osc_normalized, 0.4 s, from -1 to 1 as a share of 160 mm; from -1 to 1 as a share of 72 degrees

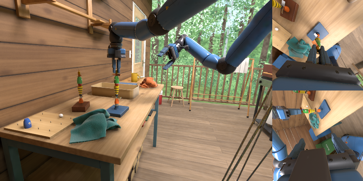R 581 -122 307, 17 77 -62, 0 -63 -78, 94. L 728 127 255, 0 0 -100, -46 -89 0, 15. Base. Camera 57 675 348, 66 -71 -24, -73 -69 2

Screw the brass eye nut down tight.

[0.000, 0.000, 0.000, 0.000, 0.000, 0.000, -1.00, -0.001, 0.000, -0.001, 0.000, 0.000, 0.011, 0.84, 0.000, 0.000, 0.000]
